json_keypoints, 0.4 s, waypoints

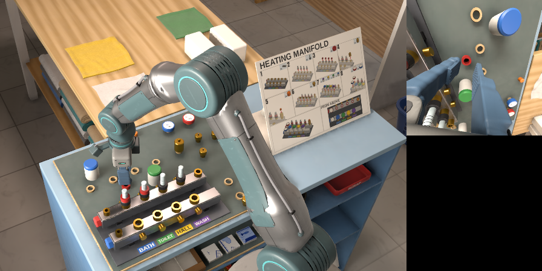R 575 142 72, 14 -7 -99, 89 -43 16, 29. Base. Camera -330 502 1172, 59 -40 -70, -52 -85 5
{"arm": {"points": [557.7, 151.0, 190.4, 553.3, 152.7, 68.0, 596.8, 131.7, 76.0]}, "base": [0.0, 0.0, 0.000]}

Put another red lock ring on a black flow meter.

{"arm": {"points": [557.5, 152.2, 143.4, 554.1, 153.6, 21.0, 597.5, 132.6, 29.4]}, "base": [0.1, 0.2, 0.000]}
